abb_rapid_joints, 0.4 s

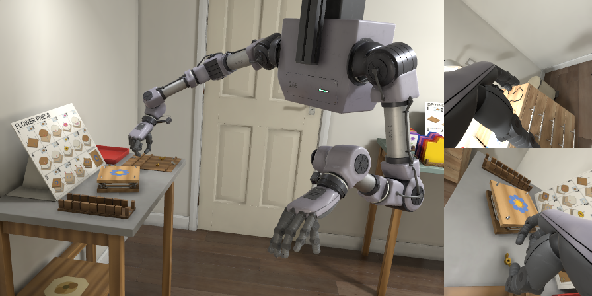R joints -26 76 64 133 -45 -80, 300 -689 77, 0 0 -100, 92 39 0, 19, tips 16 23 109, 23 70 110, 5 43 74, -11 40 66, -27 38 60. L joints -14 11 133 0 -69 0, 419 324 179, 23 18 -96, -97 9 -22, 96, tips 15 12 123, 26 -105 124, 5 -106 125, -16 -106 122, -40 -102 103. Torso joints 545. Base. Camera 1008 841 606, -57 -77 -28, -81 58 6
T_ROB_R: MoveAbsJ [-26.4,76.3,64.1,133.4,-44.6,-79.6], vmax, fine, tool0;
T_ROB_R: g_MoveTo 18.6;
T_ROB_R: Set_thumb [15.5,23.0,108.6];
T_ROB_R: Set_index [23.0,69.6,109.8];
T_ROB_R: Set_middle [5.0,43.5,74.1];
T_ROB_R: Set_ring [-11.3,40.1,66.3];
T_ROB_R: Set_little [-27.0,37.5,59.7];
T_ROB_L: MoveAbsJ [-14.2,11.1,133.4,-0.3,-69.0,0.0], vmax, fine, tool0;
T_ROB_L: g_MoveTo 96.0;
T_ROB_L: Set_thumb [15.0,12.0,123.1];
T_ROB_L: Set_index [25.9,-105.4,124.4];
T_ROB_L: Set_middle [5.0,-106.2,125.3];
T_ROB_L: Set_ring [-16.1,-106.3,121.7];
T_ROB_L: Set_little [-39.7,-102.0,103.2];
Set_torso [545.0];
Set_base [0.0,0.0,0.0];

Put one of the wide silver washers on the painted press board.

T_ROB_R: MoveAbsJ [-25.8,76.2,63.4,132.9,-45.2,-79.8], vmax, fine, tool0;
T_ROB_R: Set_thumb [15.4,22.9,108.6];
T_ROB_R: Set_index [22.8,69.6,110.3];
T_ROB_R: Set_middle [5.0,43.5,74.6];
T_ROB_R: Set_ring [-11.3,40.1,66.6];
T_ROB_R: Set_little [-27.0,37.5,60.0];
T_ROB_L: MoveAbsJ [-14.0,10.0,133.4,-0.7,-69.1,-0.8], vmax, fine, tool0;
Set_base [2.0,-25.1,2.1];
